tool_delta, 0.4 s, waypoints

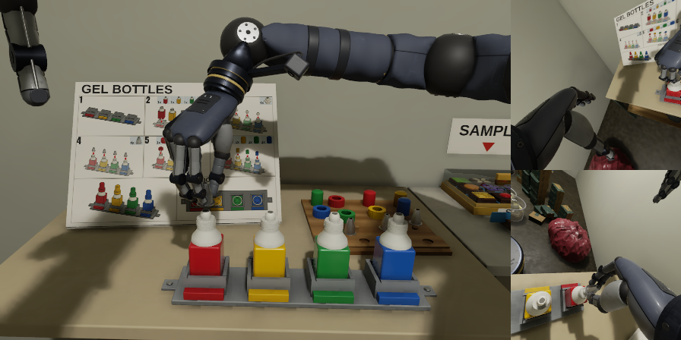R -66 198 509, 0 100 0, -60 0 -80, 12, tips 15 33 124, 24 60 126, 6 59 125, -10 43 56, -22 41 51. L -179 28 284, 0 100 0, 75 0 -66, 96, tips 15 12 123, 21 -106 124, 4 -106 125, -13 -107 122, -28 -104 102. Base. Camera 351, 1 31 95, 100 -2 0

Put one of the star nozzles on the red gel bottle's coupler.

R500499518500500500488t501511497i499494498m500494498r500500500l500500500 L500500500 B500500500
